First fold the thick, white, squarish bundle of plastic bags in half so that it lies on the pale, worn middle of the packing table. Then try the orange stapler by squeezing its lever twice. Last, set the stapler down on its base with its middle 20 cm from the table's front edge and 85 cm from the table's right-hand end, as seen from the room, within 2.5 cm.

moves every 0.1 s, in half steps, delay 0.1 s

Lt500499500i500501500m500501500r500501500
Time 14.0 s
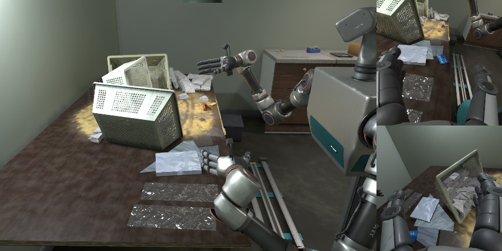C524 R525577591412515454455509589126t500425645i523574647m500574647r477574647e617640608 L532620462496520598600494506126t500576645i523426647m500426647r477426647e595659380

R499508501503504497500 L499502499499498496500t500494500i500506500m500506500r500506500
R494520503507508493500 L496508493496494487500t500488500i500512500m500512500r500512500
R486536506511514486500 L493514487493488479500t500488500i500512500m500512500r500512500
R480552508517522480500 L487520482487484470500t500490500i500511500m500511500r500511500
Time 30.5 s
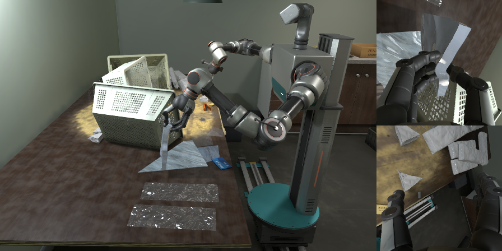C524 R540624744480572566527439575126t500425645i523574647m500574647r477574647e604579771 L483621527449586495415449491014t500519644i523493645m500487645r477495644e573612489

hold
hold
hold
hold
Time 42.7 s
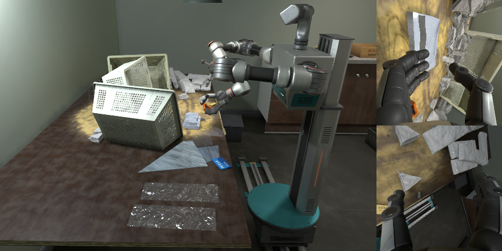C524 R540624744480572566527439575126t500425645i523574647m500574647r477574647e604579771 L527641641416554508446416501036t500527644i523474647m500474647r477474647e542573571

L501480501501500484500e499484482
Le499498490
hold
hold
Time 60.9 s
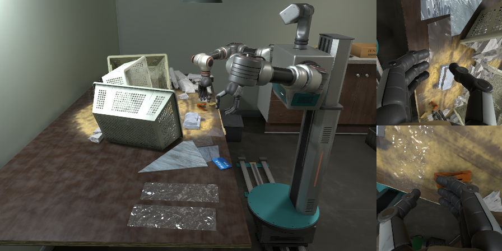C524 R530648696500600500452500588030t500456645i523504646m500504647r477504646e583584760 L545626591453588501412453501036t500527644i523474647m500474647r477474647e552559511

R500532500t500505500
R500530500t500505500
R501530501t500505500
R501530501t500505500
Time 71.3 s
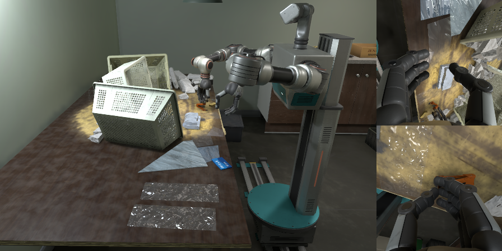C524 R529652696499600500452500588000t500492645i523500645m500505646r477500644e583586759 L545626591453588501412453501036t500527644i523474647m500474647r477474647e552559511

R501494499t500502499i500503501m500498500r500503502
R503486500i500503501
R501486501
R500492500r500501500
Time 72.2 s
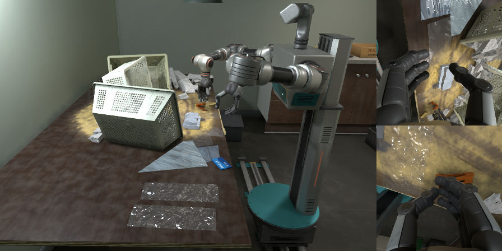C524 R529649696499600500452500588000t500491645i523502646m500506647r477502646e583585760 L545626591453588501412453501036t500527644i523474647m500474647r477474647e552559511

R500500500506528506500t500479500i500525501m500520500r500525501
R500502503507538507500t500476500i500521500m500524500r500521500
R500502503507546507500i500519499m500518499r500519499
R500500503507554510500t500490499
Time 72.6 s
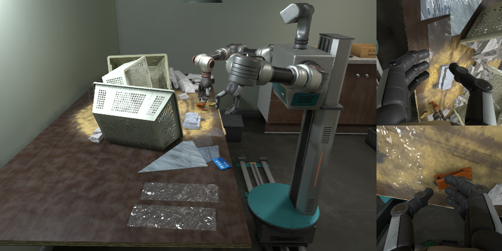C524 R529649697496600504471495596028t500476646i523521647m500522647r477521647e582585759 L545626591453588501412453501036t500527644i523474647m500474647r477474647e552559511

R500500503508558511500
R499500501508558514500e487494490
R499498501507558516500
R500498503507558516500
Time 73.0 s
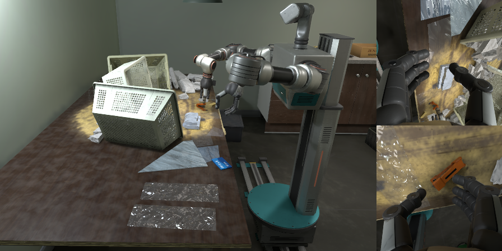C524 R529649697491599513515488598048t500466645i523532646m500532646r477532646e581584758 L545626591453588501412453501036t500527644i523474647m500474647r477474647e551559511

R500498503506556517500
R500496503504556518500
R501496501504556518500
R500496500503554520500
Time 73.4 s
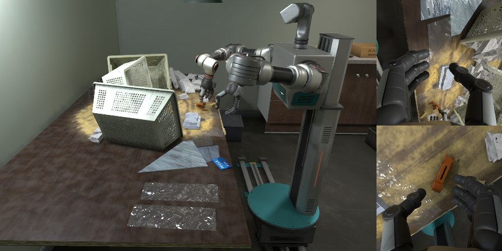C524 R528648698486596523557489582048t500466645i523532646m500532646r477532646e579585756 L545626591453588501412453501036t500527644i523474647m500474647r477474647e551559511

R500496500503546520500
R501496501503538514500
R500498500501528510500
R499498501501518507500
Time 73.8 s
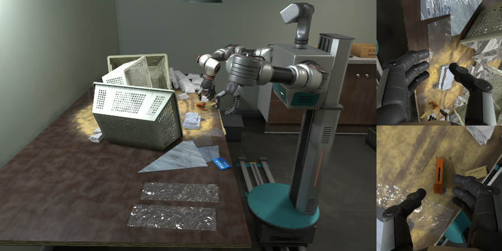C524 R529647699482594531583497556048t500466645i523532646m500532646r477532646e577586755 L545626591453588501412453501036t500527644i523474647m500474647r477474647e551559511

R499500501501510504500
R500500500
hold
hold
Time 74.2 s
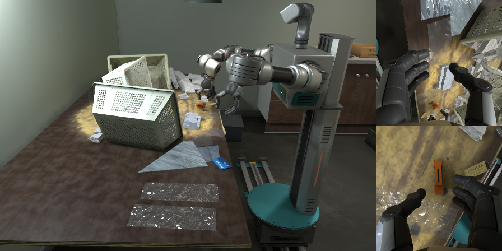C524 R528647699482593533588500548048t500466645i523532646m500532646r477532646e576586754 L545626591453588501412453501036t500527644i523474647m500474647r477474647e551559511

R497512506
R493526510t500509499i500496500m500496500r500496500
R491536514500502500500t500502500i500498500m500498500r500498500e504504504
R490540516t500507499i500496500m500496500r500496500e503508500
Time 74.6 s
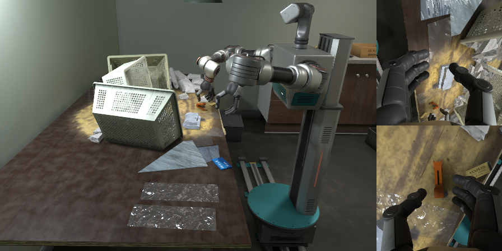C524 R527651700482593533588500548044t500469644i523531646m500531647r477531646e576587754 L545626591453588501412453501036t500527644i523474647m500474647r477474647e551559511

R490536513t500518495i500490498m500489498r500490498
R493532513t500499501i500499500m500499500r500499500
R494528511
R496522507m500505501
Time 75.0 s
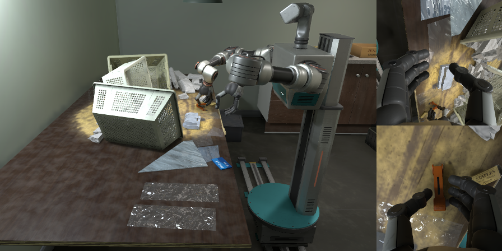C524 R526659703482593533588500547031t500477643i523526646m500525646r477526646e577589755 L545626591453588501412453501036t500527644i523474647m500474647r477474647e551559511

R497512503t500495501
hold
hold
Rt500503500i500498500m500497500r500498500
Rt500509500i500492500m500492500r500492500
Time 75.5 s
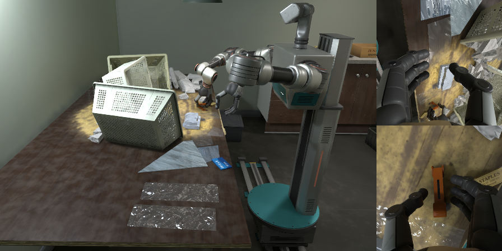C524 R525661704482593533588500547041t500470645i523528646m500529647r477529646e577591755 L545626591453588501412453501036t500527644i523474647m500474647r477474647e551559511

Rt500512500i500489500m500488500r500489500
Rt500512500i500489500m500488500r500489500
Rt500511500i500489500m500489500r500489500
Rt500504499i500499500m500498500r500499500
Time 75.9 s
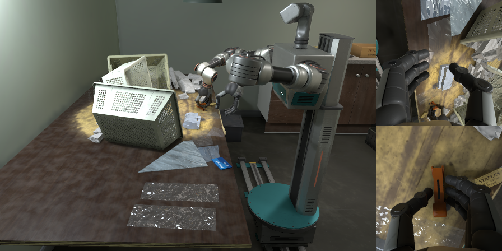C524 R525661704482593533588500547018t500481645i523518646m500517647r477518646e577591755 L545626591453588501412453501036t500527644i523474647m500474647r477474647e551559511

Rt500502500i500499500m500498500r500499500
Ri500499500r500499500
Rt500505498i500496499m500496499r500497499
Rt500508497i500496499m500495498r500496499
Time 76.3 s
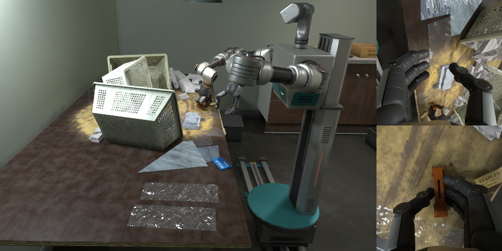C524 R525661704482593533588500547013t500484645i523515646m500514647r477515646e577591755 L545626591453588501412453501036t500527644i523474647m500474647r477474647e551559511

Rt500506498m500496499
Rt500506498i500497499
Rt500506498i500496499m500495498r500497499
Rt500507498
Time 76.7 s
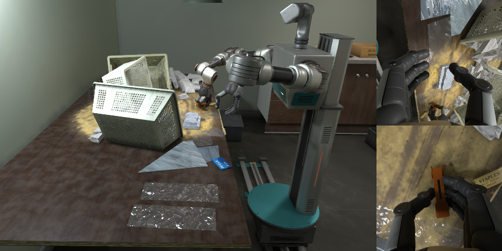C524 R525661704482593533588500547010t500486644i523514646m500514647r477513646e577591755 L545626591453588501412453501036t500527644i523474647m500474647r477474647e551559511

Ri500495499m500494498r500496499
R500498500t500507497
R500482500
R499464504
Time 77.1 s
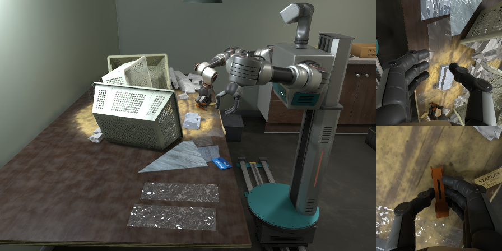C524 R525660704482593533588500547009t500487644i523513646m500513647r477513646e577591755 L545626591453588501412453501036t500527644i523474647m500474647r477474647e551559511

R486460520500488500500
R472464537500474500500
R463480548500468500500t500508497m500492497r500497499
R459494555500466500500t500509497r500496499
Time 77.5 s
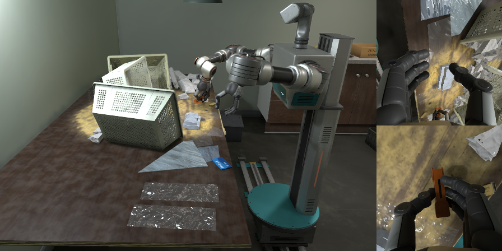C524 R521652710478593531581500558009t500487644i523511646m500513647r477512646e581587758 L545626591453588501412453501036t500527644i523474647m500474647r477474647e551559511

R457500557500464500500t500510496i500497498m500491496r500495498
R459498552500464500500
R462498549500466500500t500510496
R465500547499470501500i500496499m500491497
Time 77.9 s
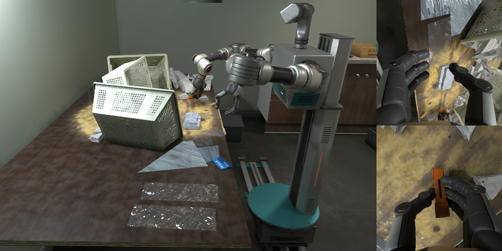C524 R512652722472593524563499578008t500487644i523511645m500513646r477512646e588585763 L545626591453588501412453501036t500527644i523474647m500474647r477474647e551559511

R472504537499476501500
R482508527501482501500
R487512518501486501500t500508497i500497499m500492497r500497499
R490518513500492500500t500506498i500498500
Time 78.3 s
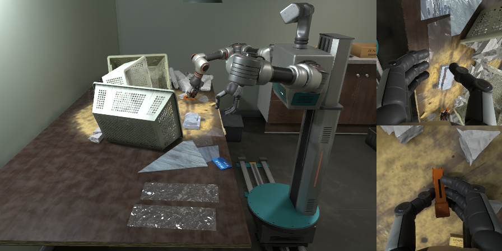C524 R506653729468593518548500588008t500487644i523511646m500513647r477511646e592585765 L545626591453588501412453501036t500527644i523474647m500474647r477474647e551559511

R494522508500496500500
R497524503m500493497
R500524500r500498499
R501522499
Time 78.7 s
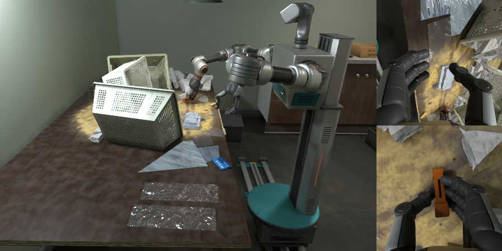C524 R505658731467593517546500589008t500487644i523511646m500513647r477511646e592586765 L545626591453588501412453501036t500527644i523474647m500474647r477474647e551559511

R501514499
Rt500509496r500497499
Rt500510496i500498499m500492497r500496499
Rt500511495r500495498
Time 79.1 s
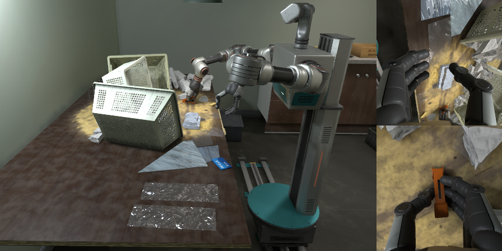C524 R505660730466592518546499589008t500487645i523511645m500513646r477512646e592587765 L545626591453588501412453501036t500527644i523474647m500474647r477474647e551559511

Rt500508497m500494498r500496499
Rt500503499i500499500m500498499r500499499
Rt500499500i500500501m500501500r500501500
Rt500498500i500501501m500501500r500502500
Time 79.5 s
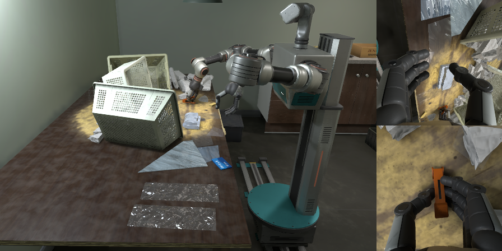C524 R505660730466592518546499589009t500486645i523511645m500513647r477512646e592587765 L545626591453588501412453501036t500527644i523474647m500474647r477474647e551559511

Rt500498500i500502501m500502500r500502500
Rt500498500i500504501m500502500r500503500
Rt500494500i500508501m500506500r500506501
Rt500488500i500516501m500511500r500512501
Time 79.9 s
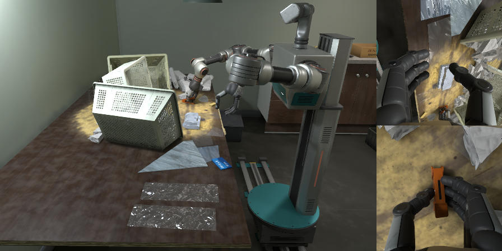C524 R505661731467593518546499589015t500483645i523513645m500516647r477515646e592588765 L545626591453588501412453501036t500527644i523474647m500474647r477474647e551559511

Rt500488500i500515501m500511500r500512501
Ri500510501r500509500
Ri500504500
hold
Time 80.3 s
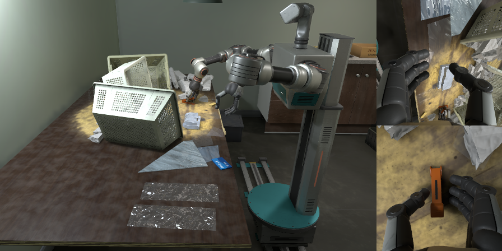C524 R505661730467593517546500589037t500472645i523528647m500527647r477526647e592588765 L545626591453588501412453501036t500527644i523474647m500474647r477474647e551559511

hold
hold
R504486499t500497500i500502500m500502500r500503500
R511468494t500492500i500508500m500508500r500508500
R516456493t500487500i500513500m500513500r500513500
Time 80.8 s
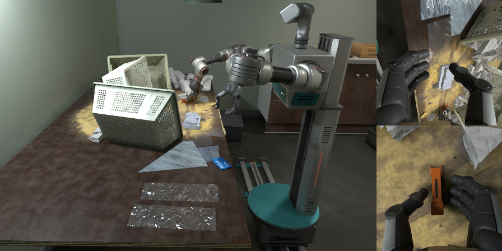C524 R506659730467593517546500589041t500470645i523529646m500529647r477529647e592587765 L545626591453588501412453501036t500527644i523474647m500474647r477474647e551559511

R517446492t500487500i500513500m500513500r500513500e511476509
R518436490e513470510
R520430489
R521426490
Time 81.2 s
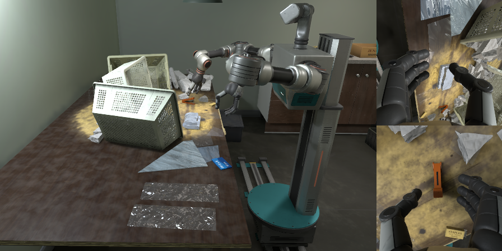C524 R510646728467593517546500589067t500457645i523542647m500542647r477542647e595582767 L545626591453588501412453501036t500527644i523474647m500474647r477474647e552559511

R521426490
R516444493
R510464496
R504482499
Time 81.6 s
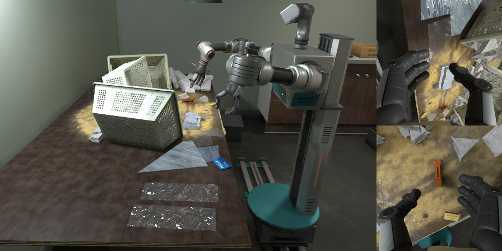C524 R514632726467593517546500589069t500456645i523543646m500542647r477543647e598578768 L545626591453588501412453501036t500527644i523474647m500474647r477474647e552559511

hold
hold
hold
hold
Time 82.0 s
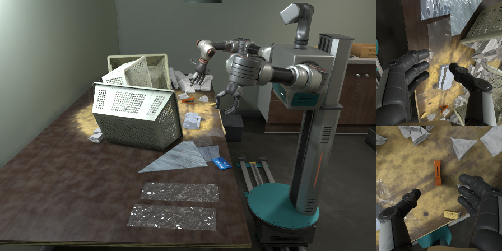C524 R514630726467593517546500589069t500456645i523543646m500542647r477543647e598577768 L545626591453588501412453501036t500527644i523474647m500474647r477474647e552559511

hold
hold
hold
hold
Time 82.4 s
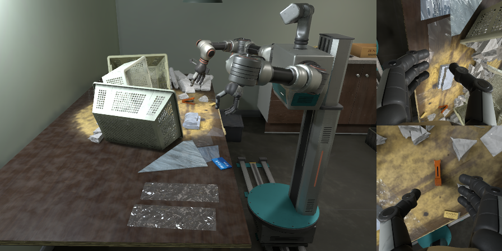C524 R514630726467593517546500589069t500456645i523543646m500542647r477543647e598578768 L545626591453588501412453501036t500527644i523474647m500474647r477474647e552559511

done
